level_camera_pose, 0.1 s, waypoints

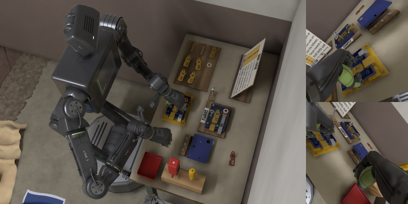R -74 1665 682, -1 100 0, 100 1 8, 0, tips 21 44 80, 18 47 124, 6 44 74, -10 40 66, -22 39 60. L -12 1736 881, -5 99 9, -94 -8 34, 19, tips 16 -24 107, 17 -71 108, 6 -43 70, -10 -41 61, -22 -40 56. Base. Camera 1755, -6 88 47, 100 7 0
R482916420499600500600501508000t500500500i500500500m500500500r500500500l500500500 L497934470495599509406492534019t500500500i500500500m500500500r500500500l500500500 B500500500

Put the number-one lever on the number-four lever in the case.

Ri500501501m500499501 L497934470496600508406494534021t500502500m500500504r500500502l500500501
